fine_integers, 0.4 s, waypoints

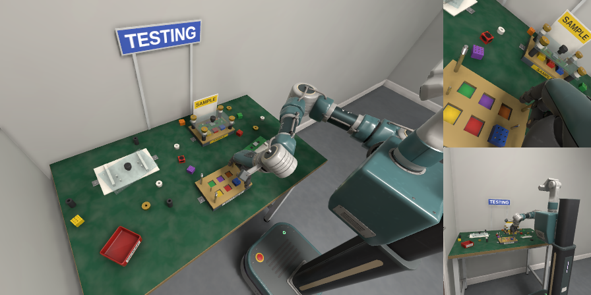R 367 201 855, 0 2 -100, 99 -12 0, 62, tips 15 -4 124, 15 102 125, 6 43 74, -10 40 66, -21 39 59. Base. Camera 134 564 1460, 45 -49 -75, -63 -77 12
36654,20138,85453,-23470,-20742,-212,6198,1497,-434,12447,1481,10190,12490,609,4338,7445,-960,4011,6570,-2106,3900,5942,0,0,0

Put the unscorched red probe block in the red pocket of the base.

39603,17021,90370,-25738,-17499,-622,3374,1505,1684,12460,1508,8213,12560,585,4310,7504,-965,4023,6581,-2087,3974,5860,0,0,0
